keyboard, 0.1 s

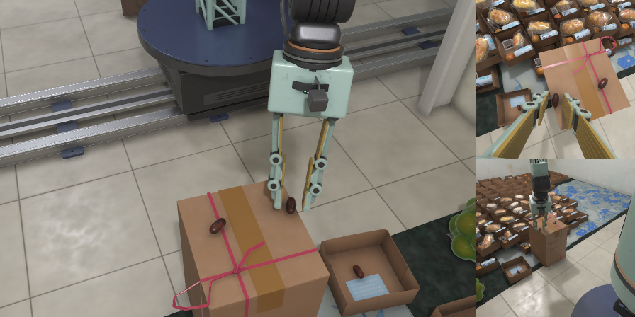R 113 630 532, -4 95 -31, -99 0 11, 36. Camera 977, 2 72 70, 100 -3 0

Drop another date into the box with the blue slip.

> f2 s1
